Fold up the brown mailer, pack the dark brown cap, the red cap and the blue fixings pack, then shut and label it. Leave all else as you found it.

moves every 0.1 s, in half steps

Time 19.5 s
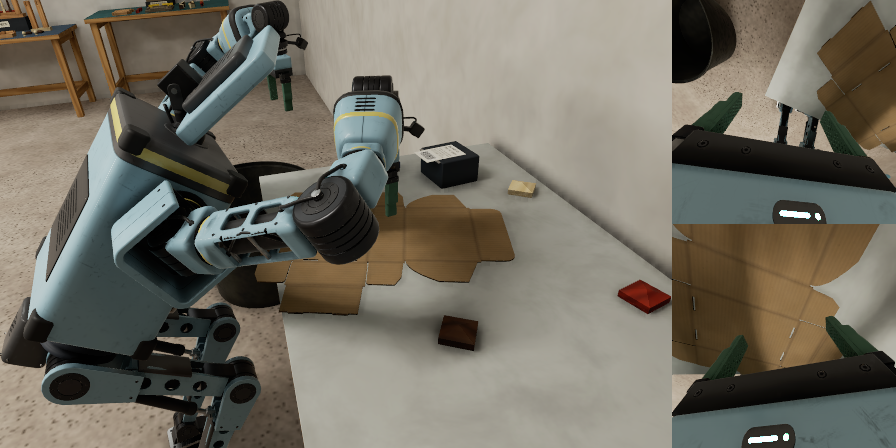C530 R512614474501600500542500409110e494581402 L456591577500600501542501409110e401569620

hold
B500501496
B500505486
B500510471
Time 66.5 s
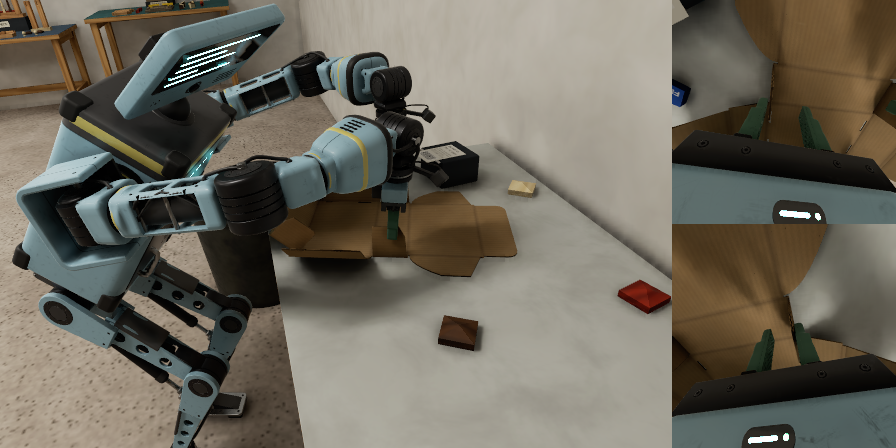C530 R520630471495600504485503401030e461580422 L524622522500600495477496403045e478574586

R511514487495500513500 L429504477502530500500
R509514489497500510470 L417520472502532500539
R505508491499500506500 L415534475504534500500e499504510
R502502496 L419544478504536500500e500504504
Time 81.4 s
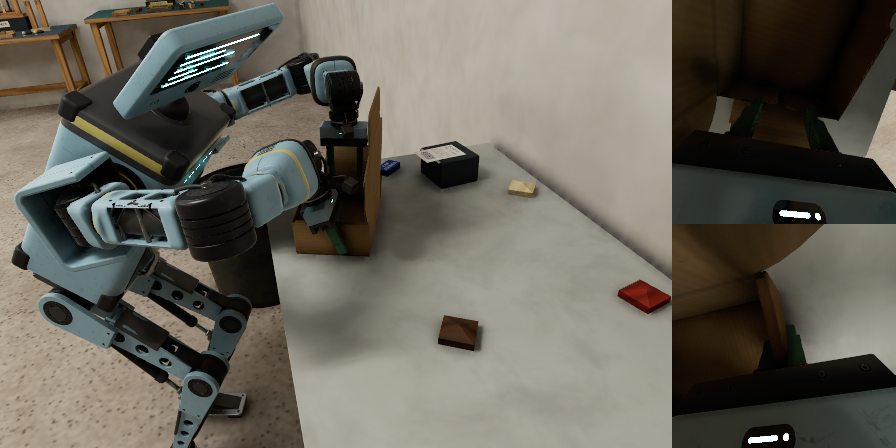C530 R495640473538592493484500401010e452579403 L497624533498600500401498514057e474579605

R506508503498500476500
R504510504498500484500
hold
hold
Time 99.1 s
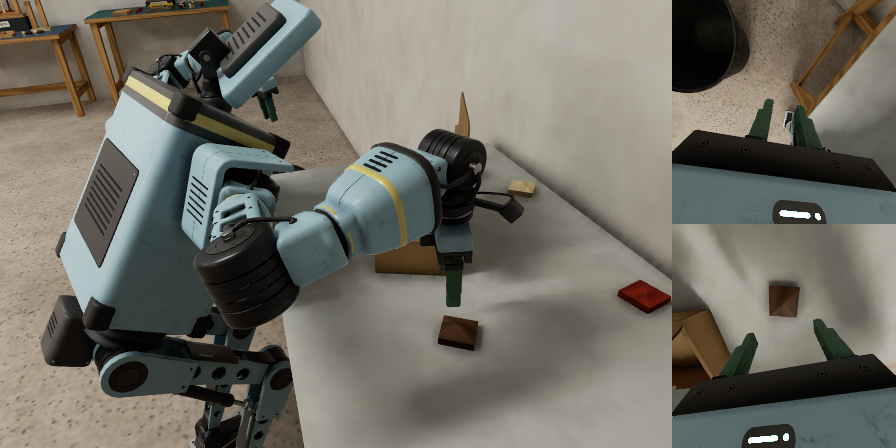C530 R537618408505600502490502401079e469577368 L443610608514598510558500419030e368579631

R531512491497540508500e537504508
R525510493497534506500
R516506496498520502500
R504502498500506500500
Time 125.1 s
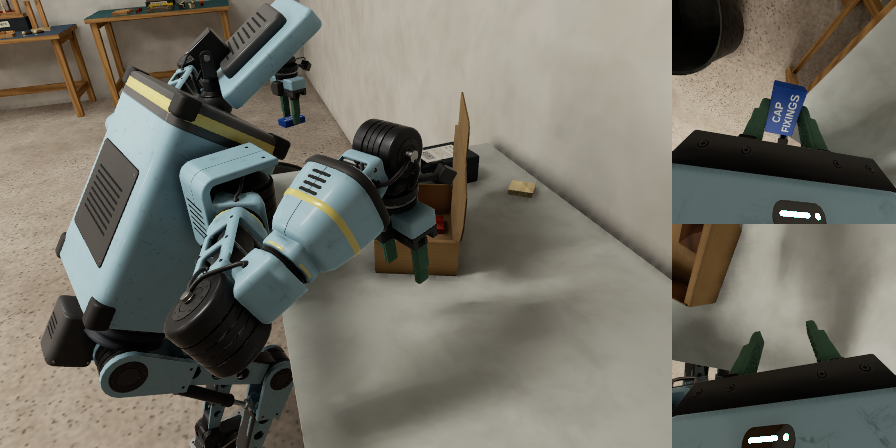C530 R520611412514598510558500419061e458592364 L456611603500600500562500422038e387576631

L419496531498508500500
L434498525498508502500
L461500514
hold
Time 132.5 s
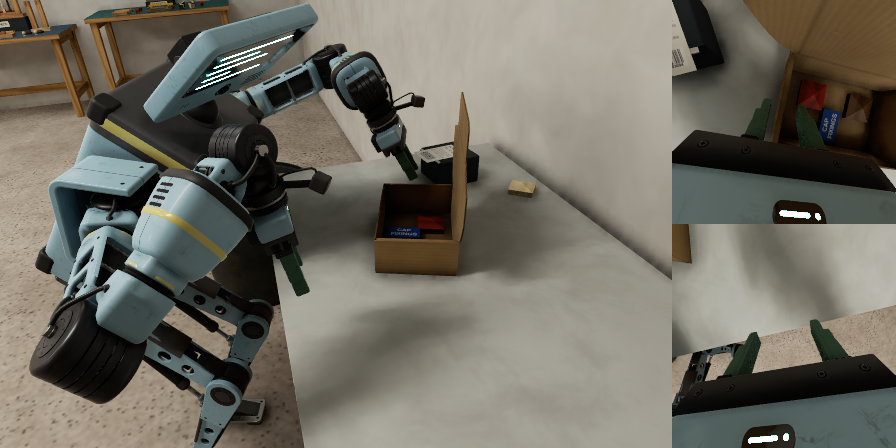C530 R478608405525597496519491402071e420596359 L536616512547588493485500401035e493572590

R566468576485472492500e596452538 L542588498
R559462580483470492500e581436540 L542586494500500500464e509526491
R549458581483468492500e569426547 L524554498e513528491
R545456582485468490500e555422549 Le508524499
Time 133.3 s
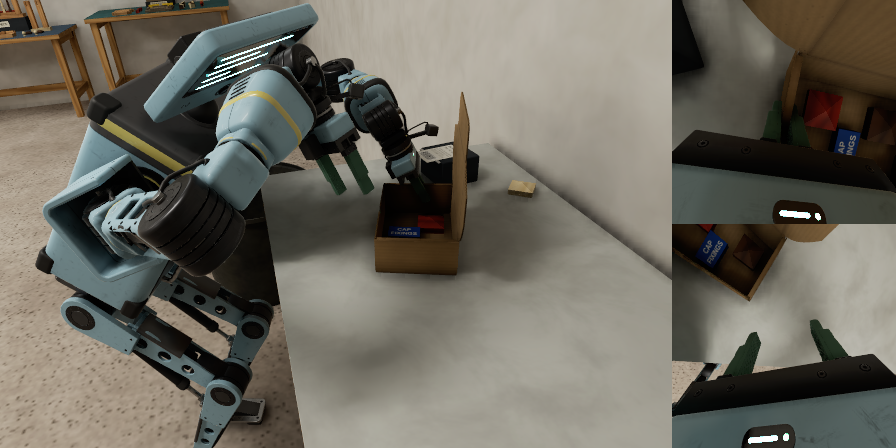C530 R503588443542590486559462428071e451568381 L544633511546588493485500401009e496581588

R547452582483468490500e550464573
R550452579483468490500e542464574
R560452570483468490500e533468569
R572452559483466490500e527472566
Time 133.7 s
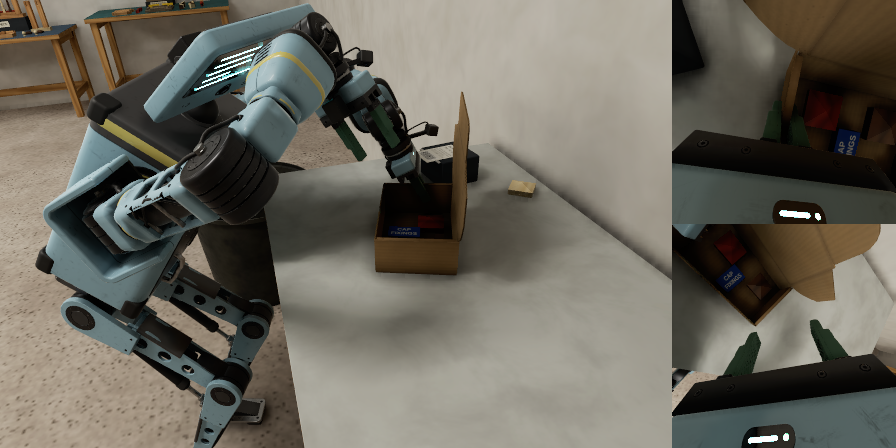C530 R515578459551585486571449451071e461560397 L544633511546588493485500401009e496581588

R583454542483466490500
R589456529483468490500
R594458518483468490500
R594462512485470490500
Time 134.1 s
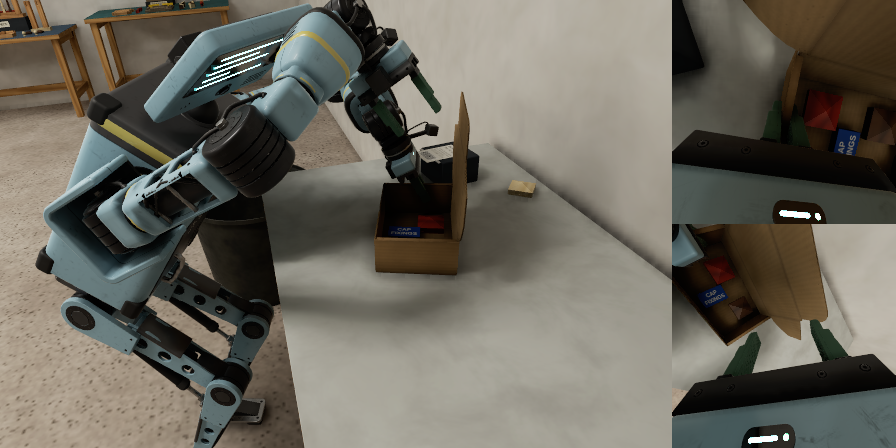C530 R534568465559580488576440476071e466557409 L544633511546588493485500401009e496581588

R587478507487474491500
R577500504489482493500
R562526498496490496500
R548540493
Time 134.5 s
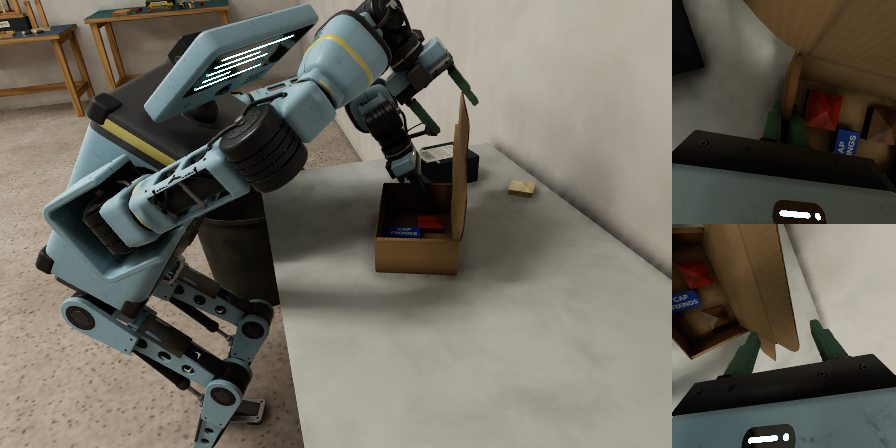C530 R550570466563577491576436489071e470559416 L544633511546588493485500401009e496581588

R527530493
R510510497500500498500
R500500500
hold
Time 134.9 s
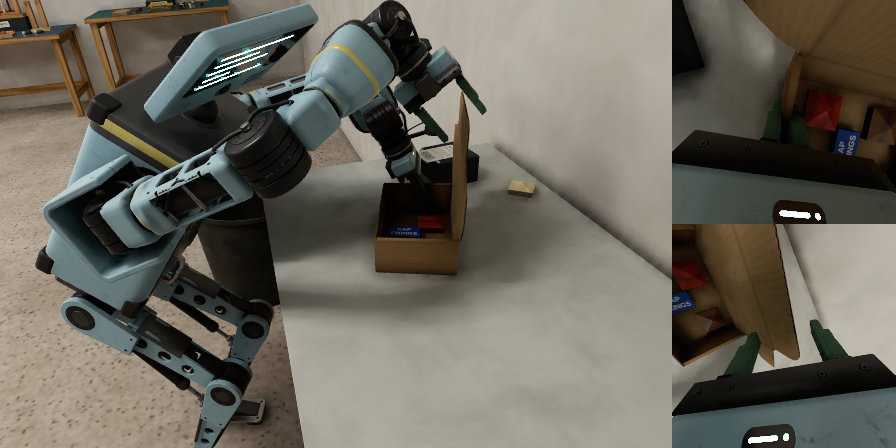C530 R552573465564577491576436489071e471561416 L544633511546588493485500401009e496581588

R502504500500500500490
R514518501500502500500
R523532504500502500460
R505524506500500500460
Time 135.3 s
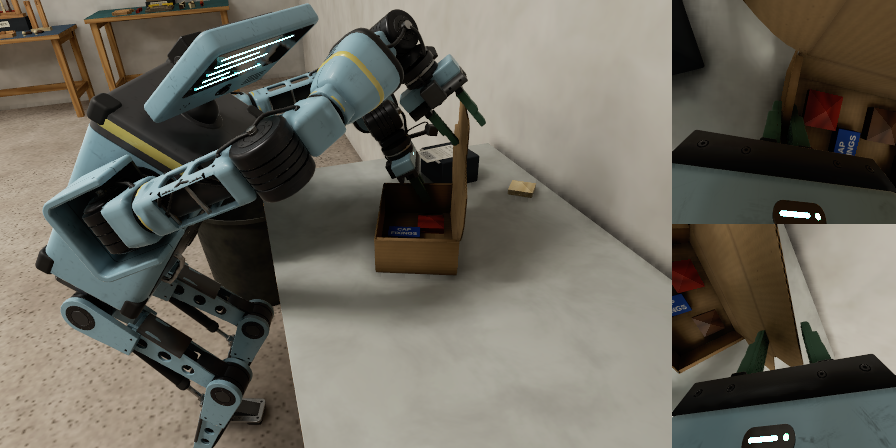C530 R555577466563577490576436489039e472563417 L544633511546588493485500401009e496581588

R478508504500500500460
R468502503500500498467
R478508502500500496500
R484506500499500494500
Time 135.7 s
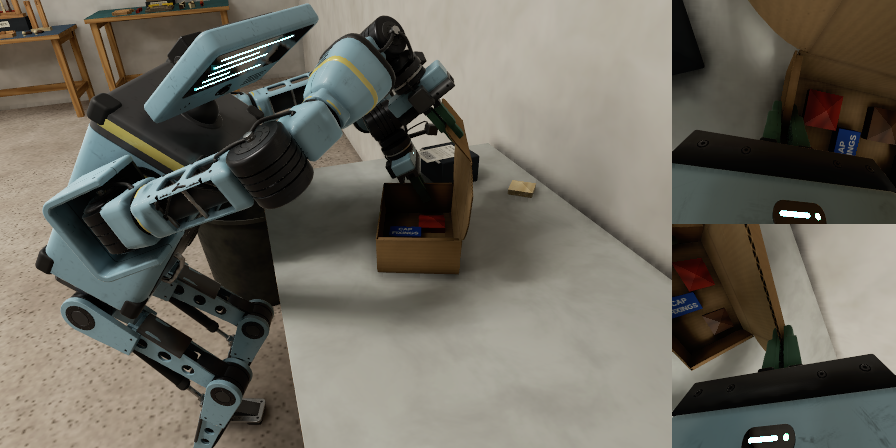C530 R549579467564576490575435489003e471564414 L545633511547588493486500401009e496581588

R482506502499500490500
R486506501498500478500
R492508499495500468500e489504467
R494510499494500462500
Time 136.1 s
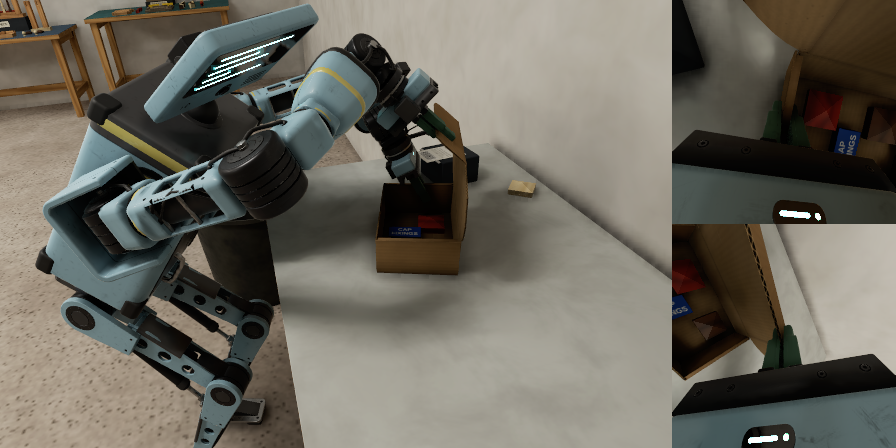C530 R547580467576564489563423490002e470565409 L544633511546588493486500401009e496581588

R494510499494500462500
R496512500494500462500
R498512500494500462500
R498512500494500462500
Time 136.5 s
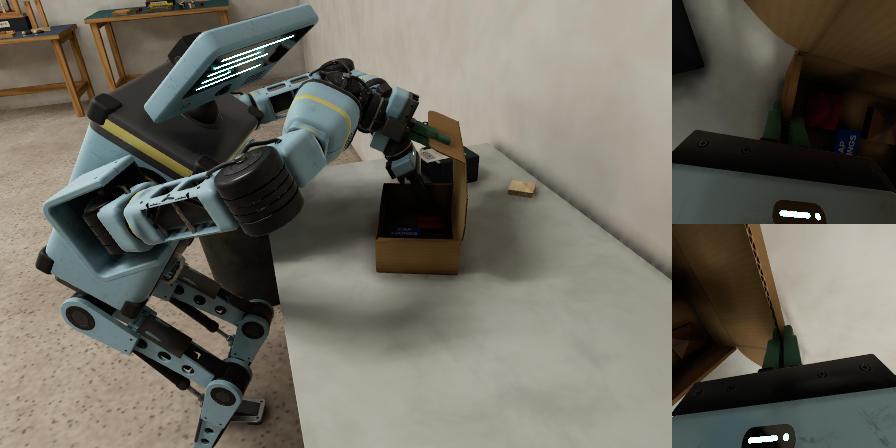C530 R545582468591538486538408494002e468568403 L544633511546588493486500401009e496581588

R498512498494500462500
R500514498494500462500
R500514498494500464500e504516498
R502514498494500464500
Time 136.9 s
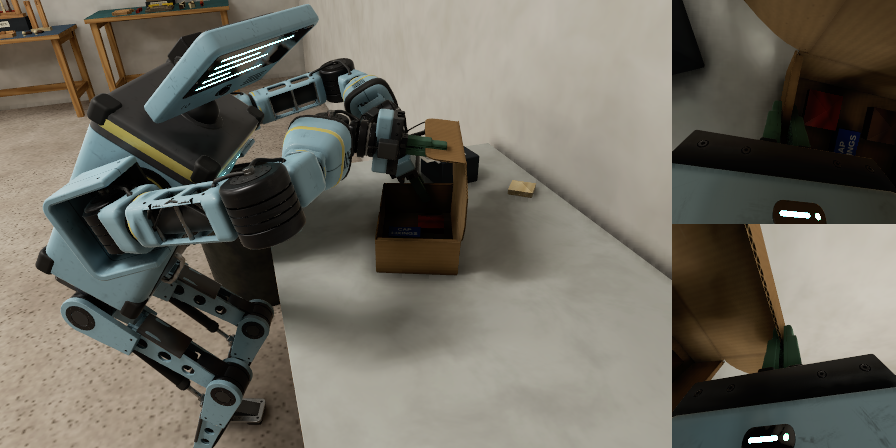C530 R545584468598510485509400498002e469573401 L544633511546588493486500401009e496581588

R502514498494500464500
R502514498494502464500
R504510498495502470510
R504494498497502494500 L500500500
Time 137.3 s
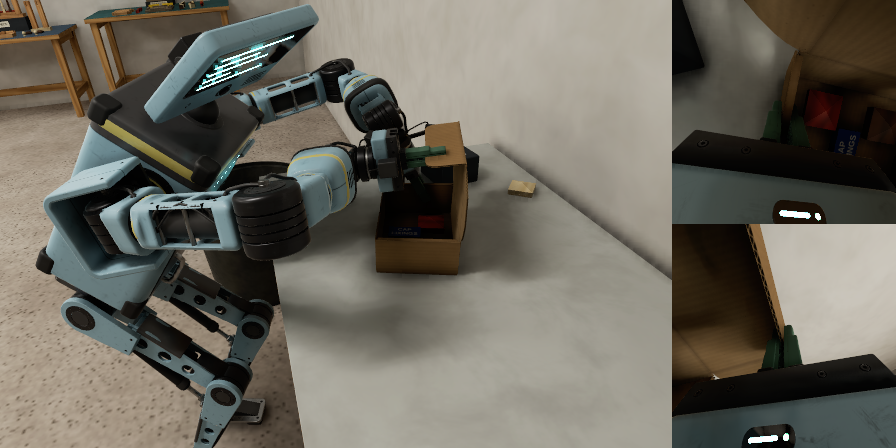C530 R545586468598486485486401501004e471579402 L544633511546588493486500401009e496581588

R506476497502502520518
R510468497504500534500e488462497
R514472497504500538539e488460501
R514480497506500536500e490466503
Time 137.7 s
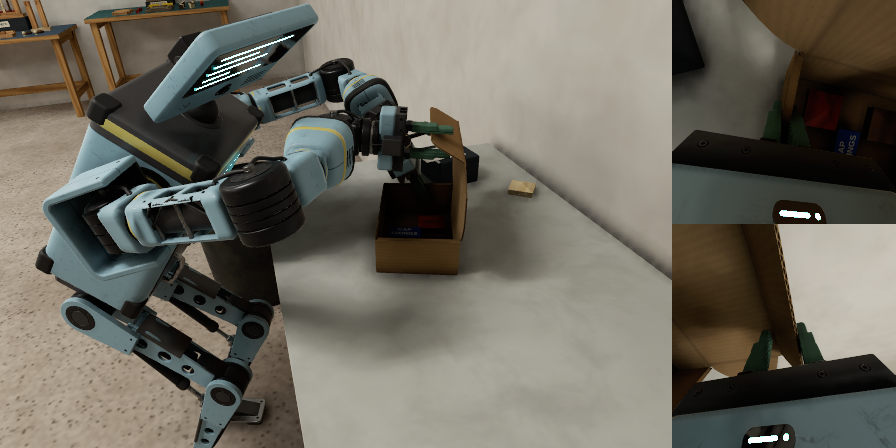C530 R547580467599506484506400499036e469573402 L544633511546588493486500401009e496581588

R510486499505500530500
R506492499502500518500
hold
hold
hold
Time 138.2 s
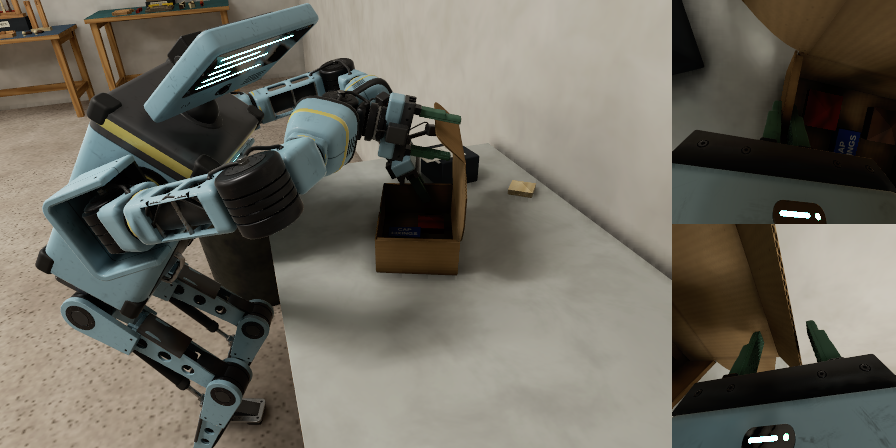C530 R548578467597521485521402497061e468569402 L544633511546588493485500401009e496581588

R466490506500500504510 L500498500500500500521
R437482509503500510516 L498492500500502500500
R430482499509502513500 L486458501498512496500
R438488480516504516500e479486476 L476422502497522492540
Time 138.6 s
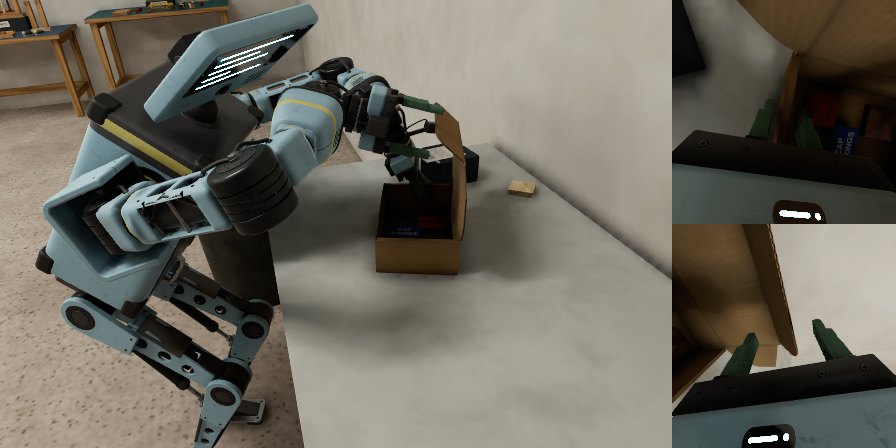C530 R540576468596525485525403495077e466567401 L544631511546588492484500401030e495579590

R455496456532510521500e473498457 L475404507495528490540
R471504435547514525500e468514443 L475406515495528490532
R482510421553516529500 L485416534495526490500
R486512419555516528500 L495426553495528490500
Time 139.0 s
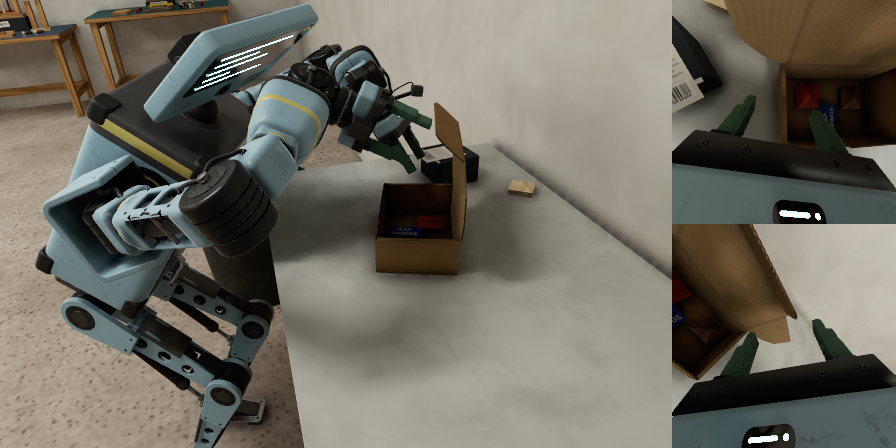C530 R530576455588547489540417463077e459569389 L538609515550584478462498408076e489573601

R490512425555516528500 L510430553495528490500e460494562
R495514434553516529500 L526434541495528490500
R509518447553518529500 L546438517495528490500
R525524465553516529500 L560448496495526490500
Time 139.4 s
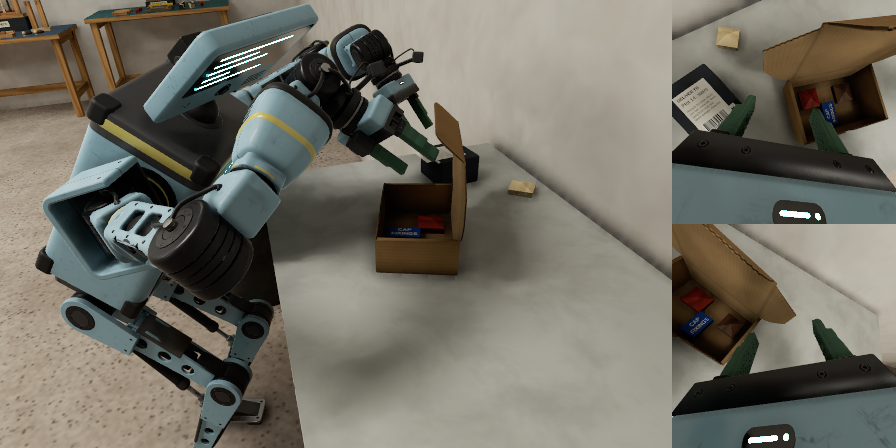C530 R529579440575566503548449428077e452577379 L543595524550579464443498418076e483573610

R541530484553516529500 L563456483495522490500
R548530499551516525500 L557464484497518492500
R552528513544514522500e524518516 L533478491
R548526515536510520500 L512494497500504498500
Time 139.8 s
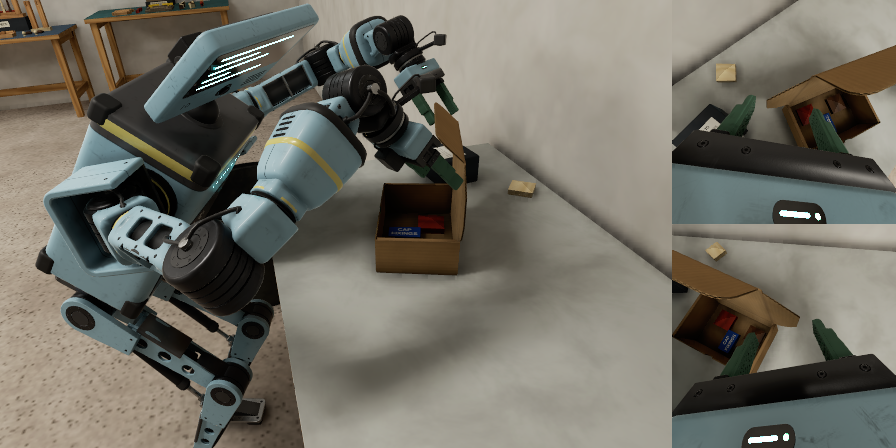C530 R539586439562575523545490411077e456583380 L554587521548576455432499426076e487573605

R529516509521506512500
R510506503508502503500
hold
R498500500
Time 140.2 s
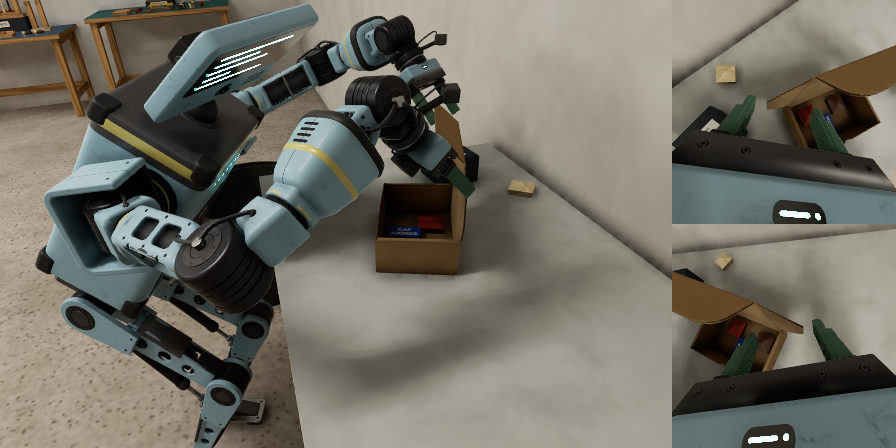C530 R543588440559575529543502410077e458584382 L555587521548575455432499427076e487573605

hold
L500500500
hold
hold
R523528512500500496500 L516530480500498498500e507502489
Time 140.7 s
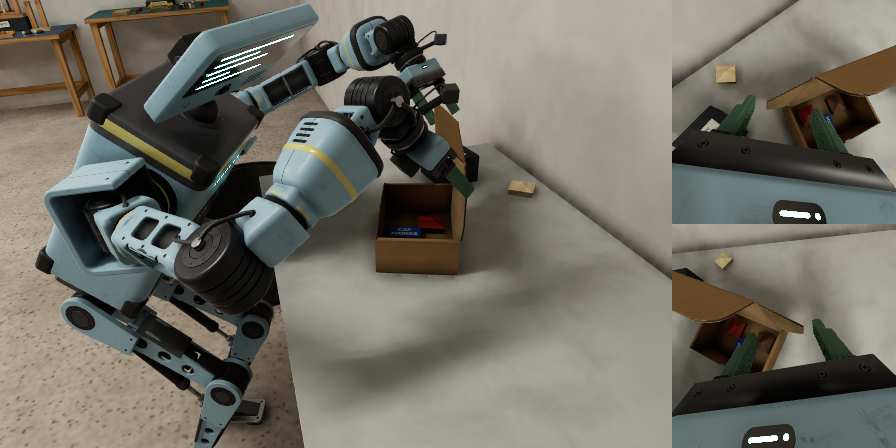C530 R543588440559575529543501410077e458584382 L554587521548575455432499427076e487573605

R544554522499500494488 L530556463500498496488
R546560519 L534558462500500496500
R531540513500498498464 L526540477500500498463
R504518504 L506518497
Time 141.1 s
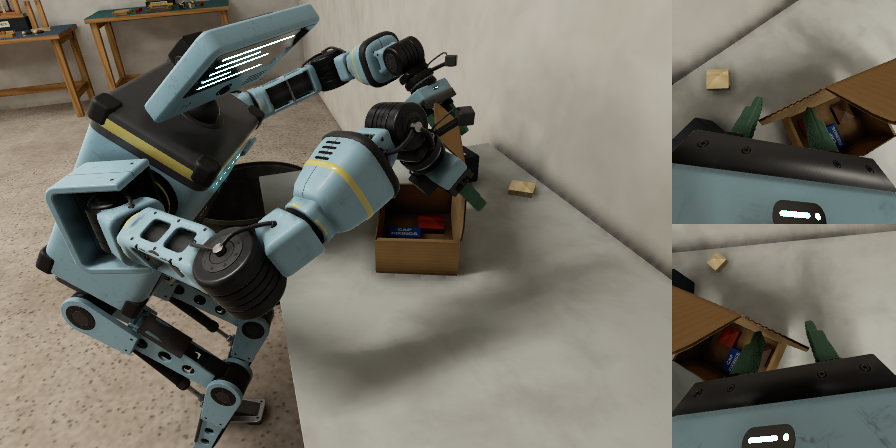C530 R551598444561574529543500410058e461589385 L560597514550574455432501426057e490576600

R484506498500500500468 L485508506498500500469
R472504501 L473504507
R470502503500502500490 L471504507500498500490
R473502507500500500480 L472502503502498500490
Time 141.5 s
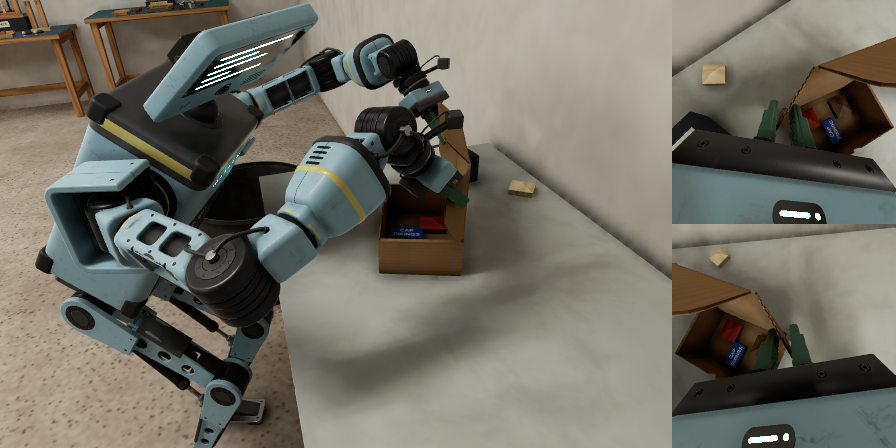C530 R546599445561573529544500410017e459590382 L556598515550573454432500426017e489577603

R479500510 L477500496502498500491
R485498506498504502500 L481500496502498500493
R485498510 L483498496502498500495
R489500507 L490498499
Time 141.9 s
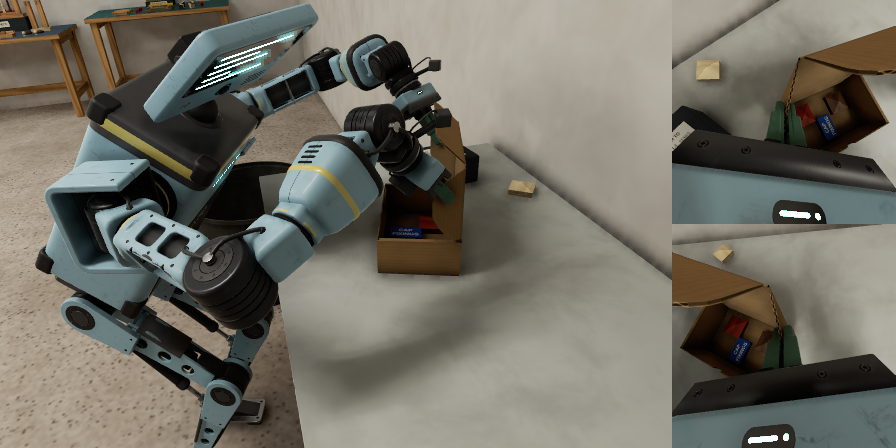C530 R543599448561574529544500410003e459590382 L551598513550574454432501427002e488577604

hold
hold
hold
L500500500
R500500500500502500500 L498500498500496500500
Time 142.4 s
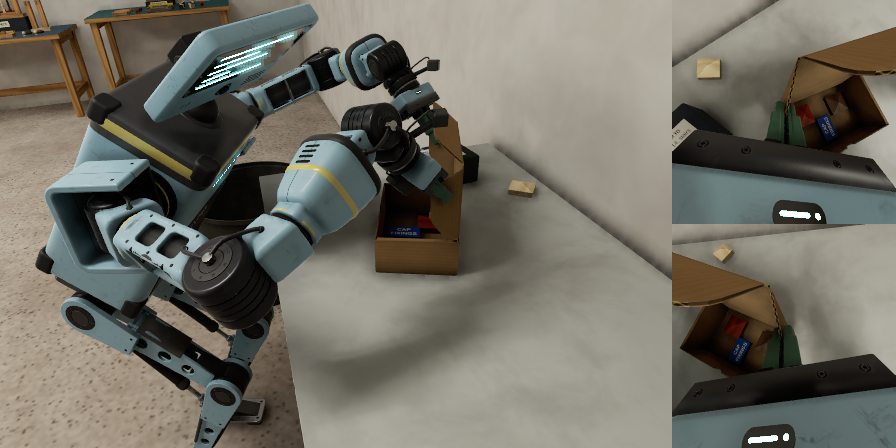C530 R542599448561574529543500410002e459590382 L551598513550574455433501426002e488577604

R498500504500516500500 L495500494500484500500
R497500508500532500500 L493500491500470500500e502478484
R495500513500538500500e514480519 L493500491500462500500e503470476
R495500513502538500500e516478522 L493500491500462500500
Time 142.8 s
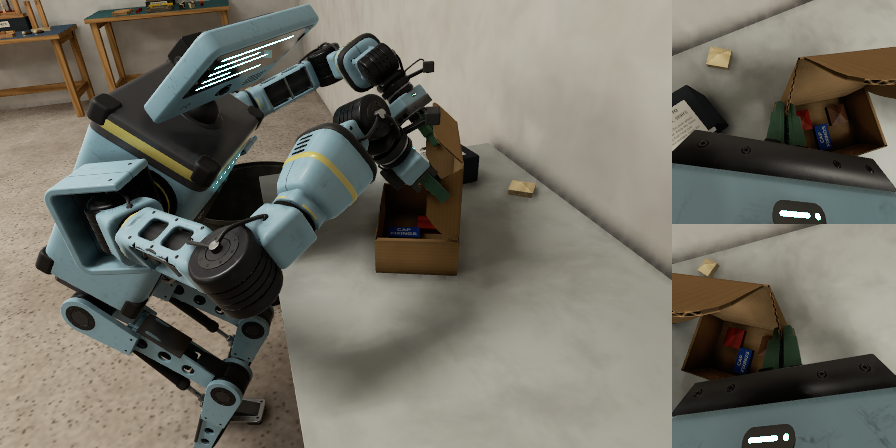C530 R541599450566574514521500402002e461588384 L550598511559573467451500413002e489573601

R497500512502538500500 L495500488498462500500
R499500514502538500500 L495502488498462500500
R499500514502538500500 L497500488500462500500
R499500514502538500500 L497500486500462502500
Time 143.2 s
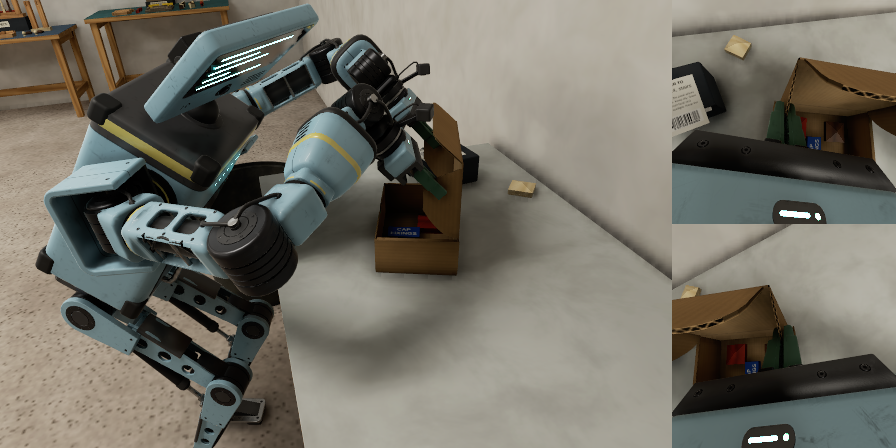C530 R541599452568573495492501400002e466584391 L549598509566573485479499402002e491568592

R501500512502538500500 L497500486498462502500
R501502512502534498500 L497502488498466498500
R491508509500520484500 L487508493497480486500e502490480
R477514506497506472500 L476516500495494472500e495496511
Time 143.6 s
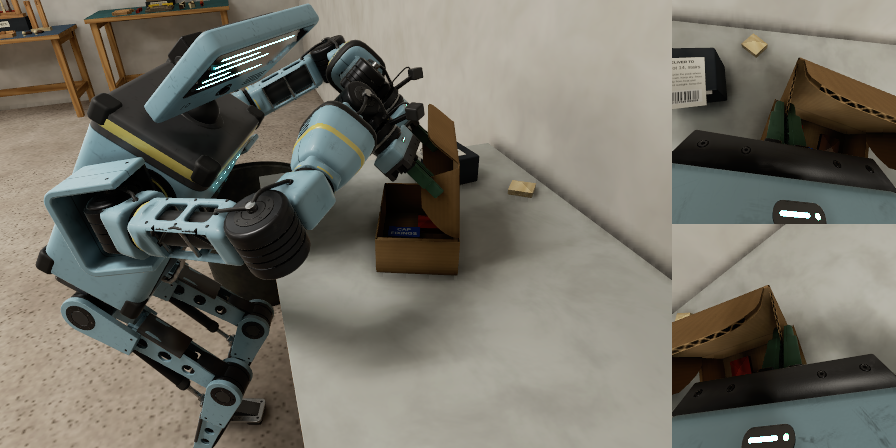C530 R540600454571567480472502404002e470583398 L547599507574568498500498400002e493566584

R470520505496500466500e487516475 L470520503494500466500
R472524505496500466500e487516475 L470524503496502466500
R476526504497498468500e492526483 L474526503497502468500
R476530502497498468500e495532486 L474528503497502468500
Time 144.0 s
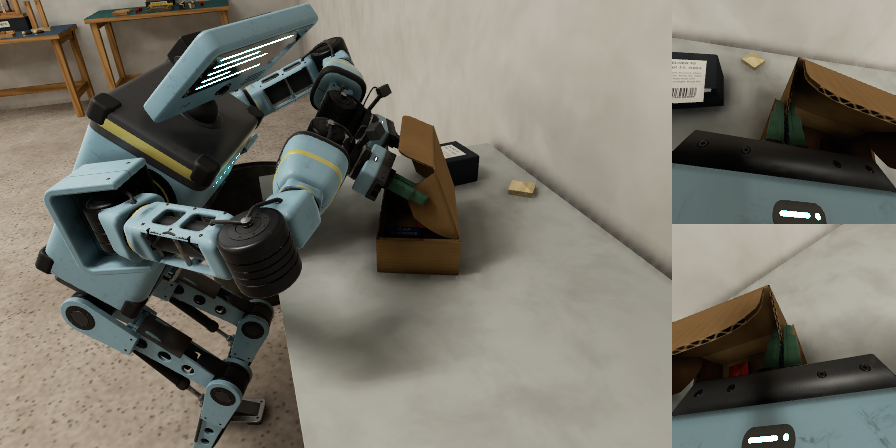C530 R533604456587544478473506404002e467587393 L541603508589545496498494400002e492567587

R476532502497498468500e497534492 L476530502497502468500
R480532502497498472500e497528494 L480530502497502470500
R488524499494492485500 L488520501502510482500
R495512494492484501500 L496510504510518495500
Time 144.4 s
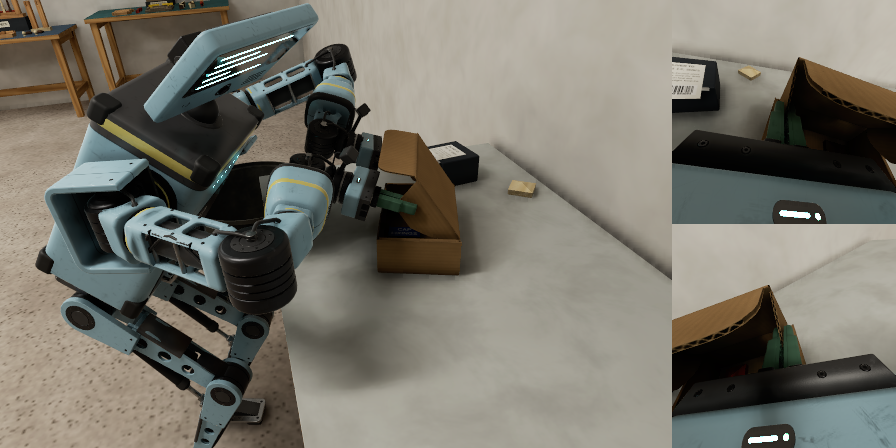C530 R530608456595525480478506403002e466592391 L537608509596527491492493401002e494572587

R499508492489478507500 L501504506514522501500
R499508492487476507500 L501504508516522500500
R499508494493484507500 L500504504510516501500
hold
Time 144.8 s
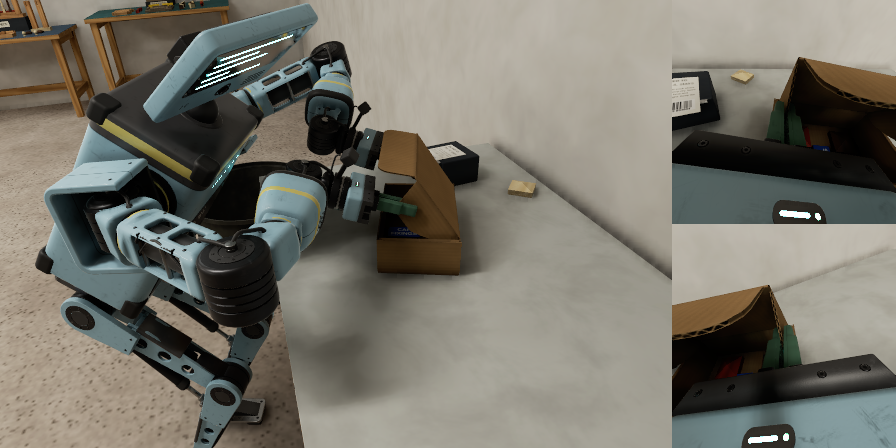C530 R530608454596525490490498401002e461591384 L537608510594527481480502402002e491571595

hold
R502500500500500500500
hold
hold
hold
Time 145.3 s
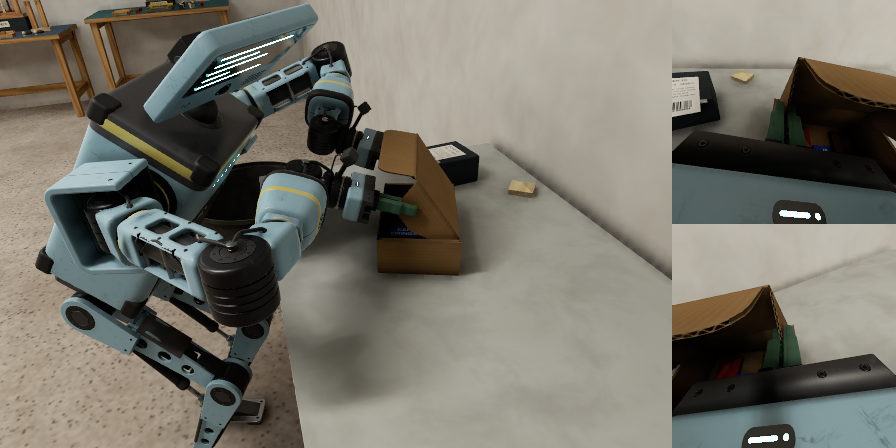C530 R530608454596525489490498401002e461591384 L537608510595527481480502402002e491571595

R502500500500498500514
hold
hold
hold
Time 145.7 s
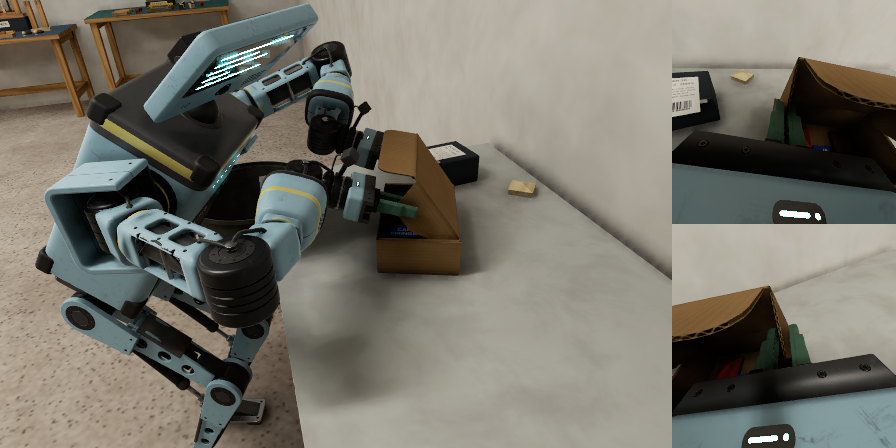C530 R530607454596525490490498400016e461591384 L537608510595527481480502402002e491571595

R498502498
R470496501500498504500
R438488500501498506524e489484489
R439488474501500510500
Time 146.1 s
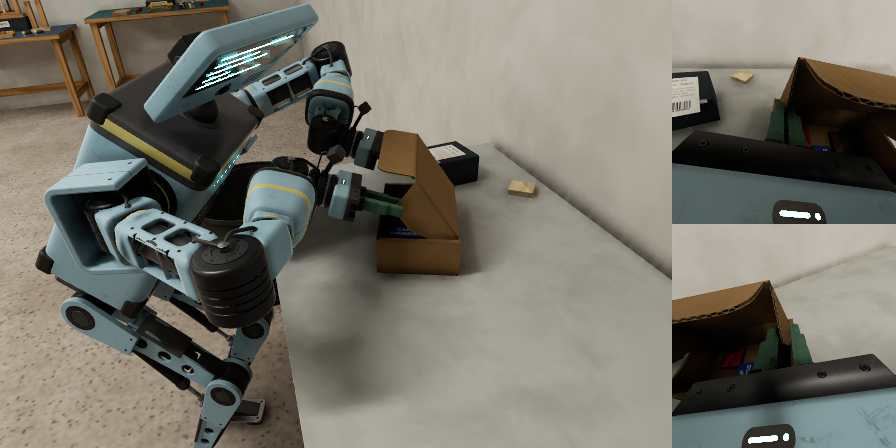C530 R523606455596528491491498400019e459590383 L537608510594527481480502402002e491571595

R464496439502502518500
R489498413505506532500 L500504500502500502500
R506488401507510544521e430468449
R509466431497498545500
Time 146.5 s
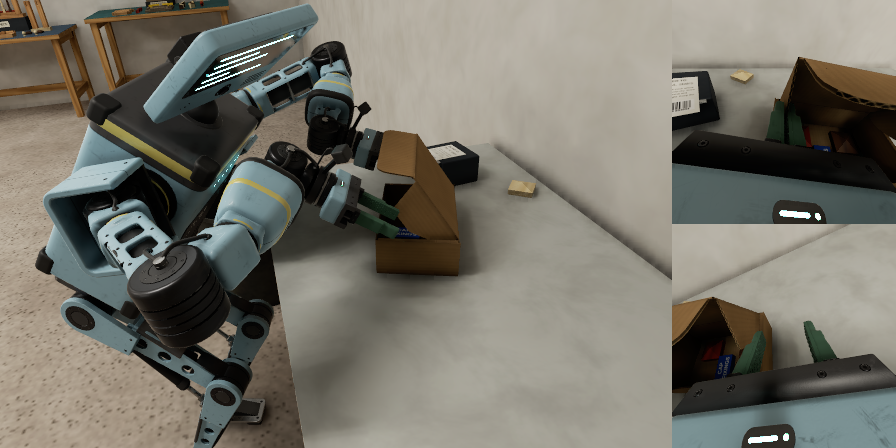C530 R519604436585552489488498401061e446586371 L537608510594527481480502402002e491571594

R502444464486480538500
R497430492477464531500
R495424509470454525500
R496420519468450525500
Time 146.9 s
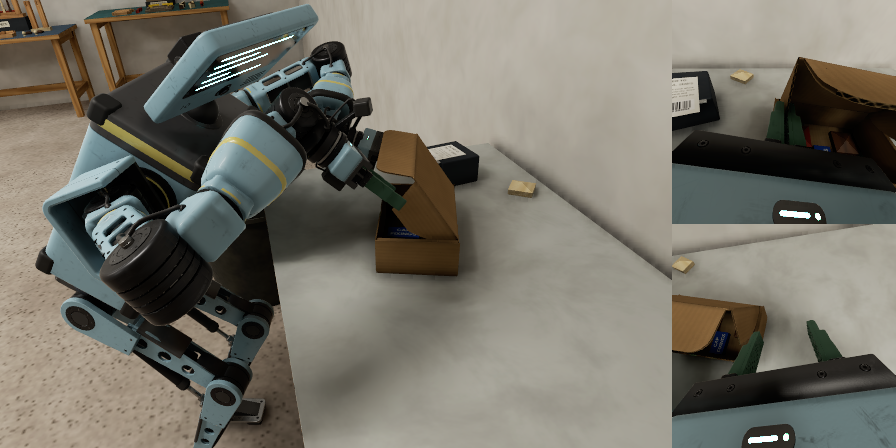C530 R518588435573569500518480404062e442577371 L537608510594527481480502402002e491571595

R496424521468450525500e517446530
R501436530468450523500e526444541
R506452542466450524500
R514472555466450524500
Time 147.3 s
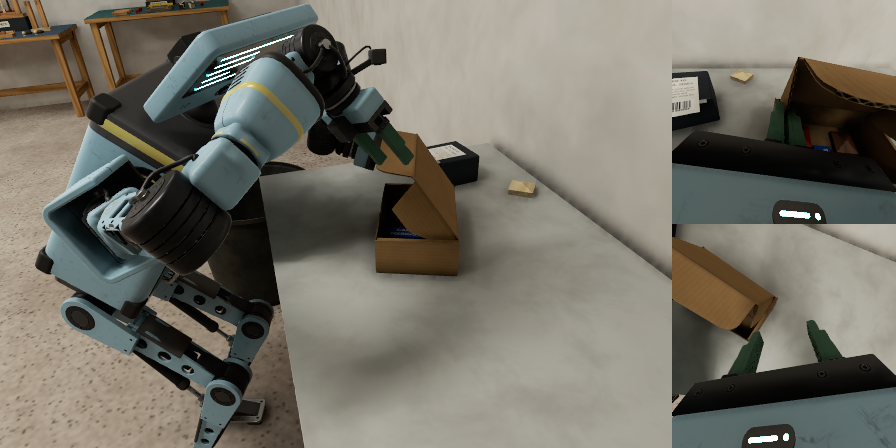C530 R519576442557582506556466425062e448566379 L537608510594527481480502402002e491571594

R521486566468452523500
R524498574468452525500
R526506580468452525500
R526508580468452523500
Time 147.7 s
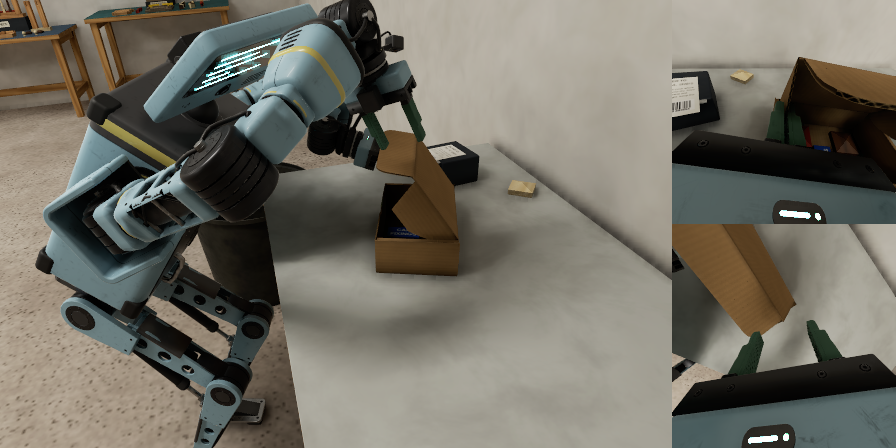C530 R524575456540592504582466454062e461559398 L537608510594527481480502402002e491571594

R526510580470452521500e543478608
R525514582478464520500e535484609
R521522584488478521500e531496607
R516528581496490519500
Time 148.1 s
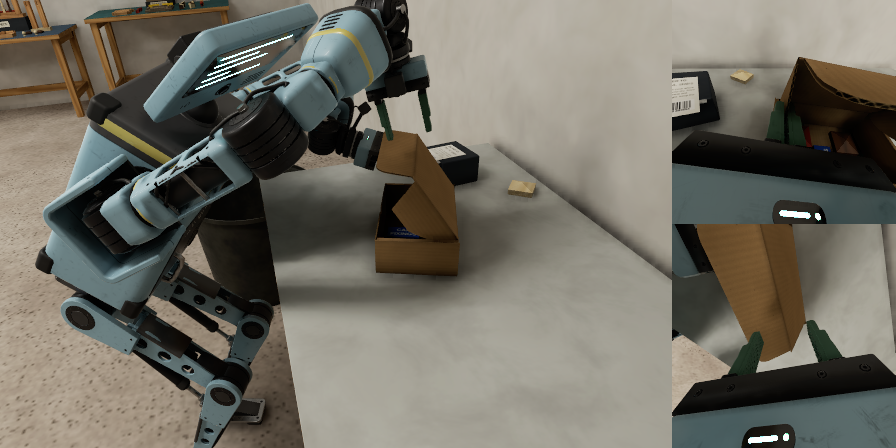C530 R529578475523597497596477484062e470556422 L537608510594527481480502402002e491571594

R513530571500496516500
R509520545501500510500
R504508518
hold
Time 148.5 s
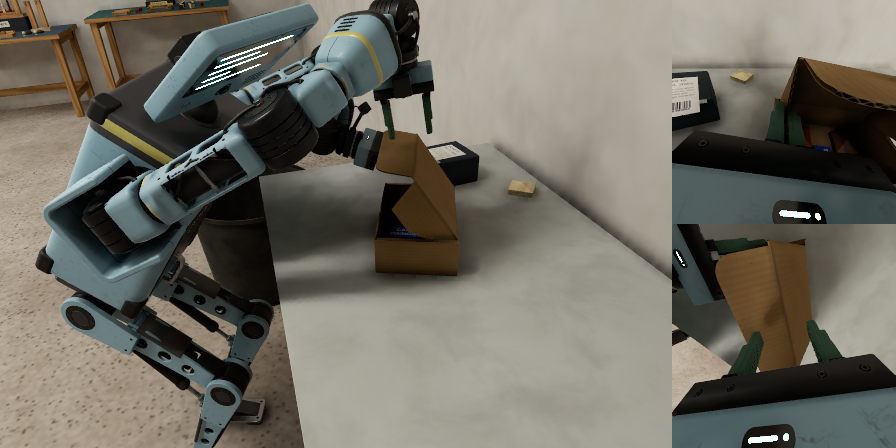C530 R530583485515599497598485485062e473558434 L537608510594527481480502402002e491571595

hold
R495524509503502506500
R492546517503502510500
R493548513501502512500
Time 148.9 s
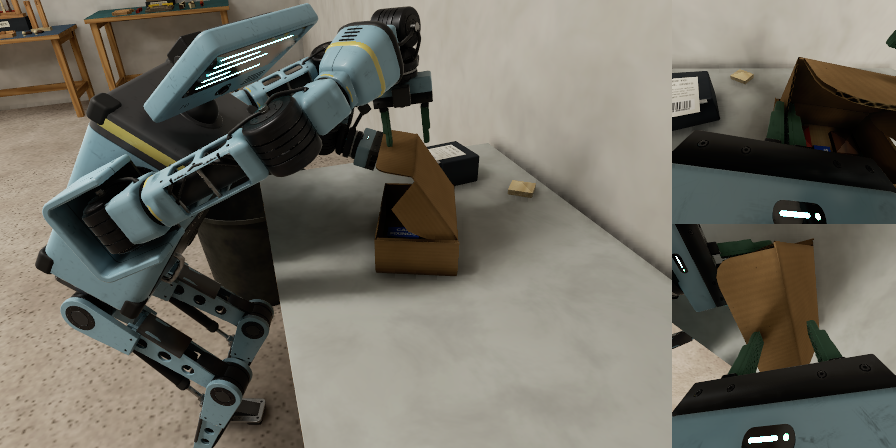C530 R529589487511599499598489484062e474561434 L537608510594527481480502402002e491571595

R498536504501502510500
R502530502501500510500
R506528501501500510500
R510528499501500510500
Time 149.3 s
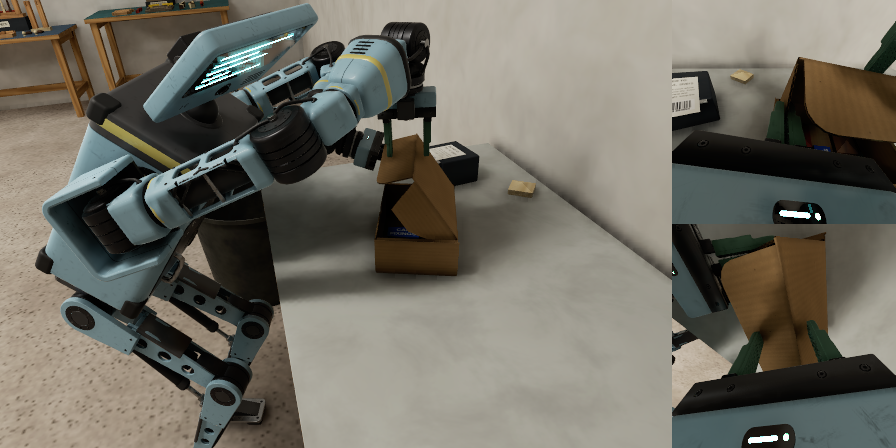C530 R530595487503600499599497484063e476565436 L537608510594527481480502402002e491571595

R512526499501500508500 L502504500500500502513
R510518499
L502502502
hold
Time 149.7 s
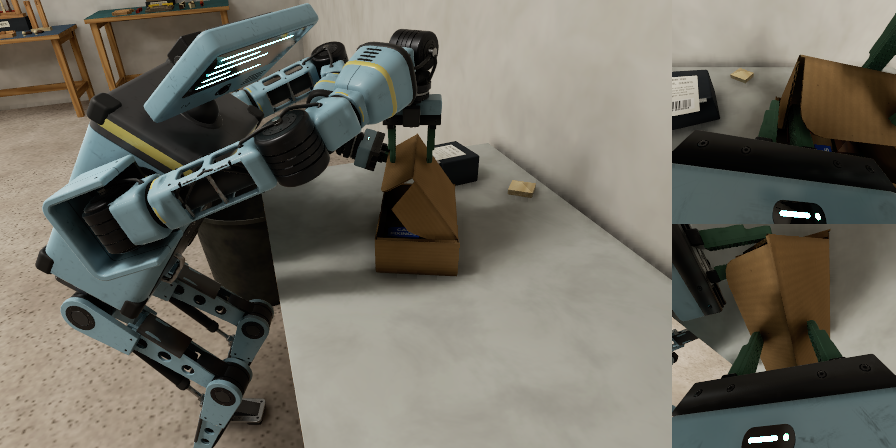C530 R531598487500600500599500484062e477568438 L537608511594528481480502402015e491572595

L494496501
L465488508
L440482518500500502500e487482513
L456488541501500508503e474484541
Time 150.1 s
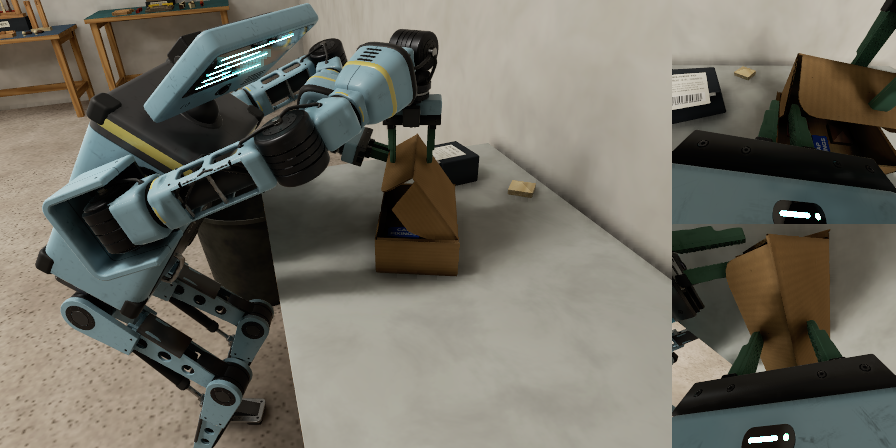C530 R531598487500600500599500484062e477568438 L529606513594529481479502402016e490570596

L492498559502500518485e463508574
R502502500500500500500 L530510557493508533500e450524596
L553516545484518544500
L564516532477522549500
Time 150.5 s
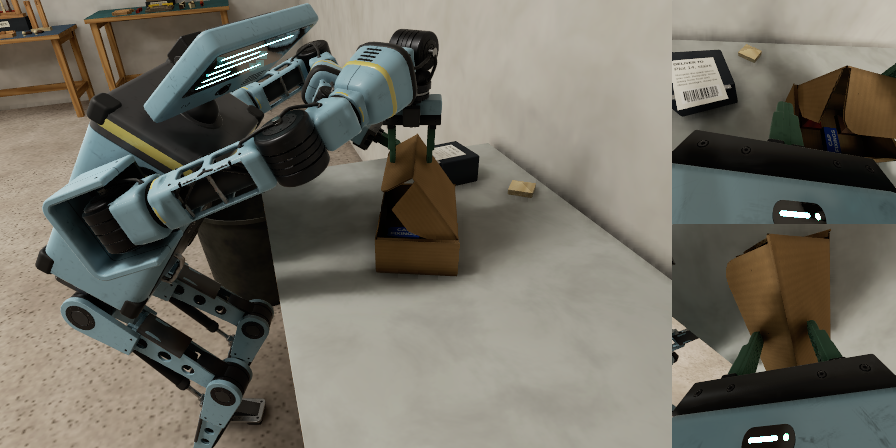C530 R531598487499600500599501484062e477568438 L534607524584547474474493404000e480573614

L569516523475524549500
L571518507475524549500e499538514
L573522488475524549500e531556485
L569528471477522547500e550554457
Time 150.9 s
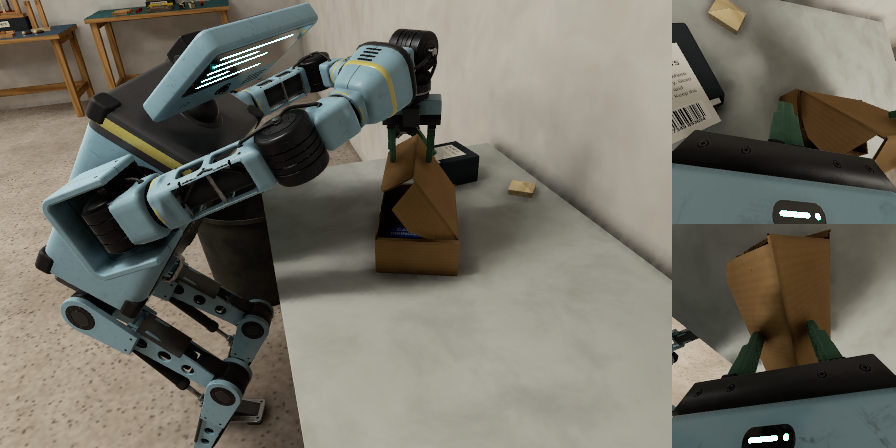C530 R531598487500600500599500484063e477567437 L552612525551569448465461415000e480581618

L564530459478522542500e560546435
Re498496496 L560530454480520540500e561538425
L552526458483516534500e550530422
L546520463485514530500e544524419
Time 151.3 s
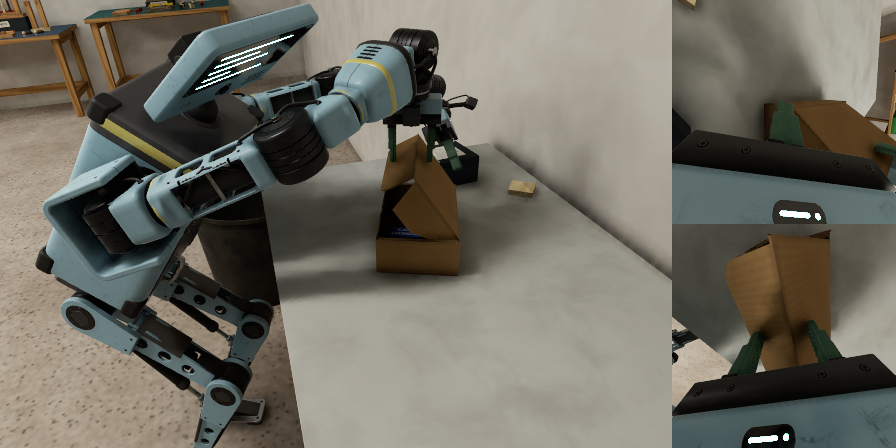C530 R531598487500600500599500484062e477566437 L563618515521571433468440427000e491590602

L541526466487514530500
L531528451489512525500
L517534432490508519500
L499534430493504511500
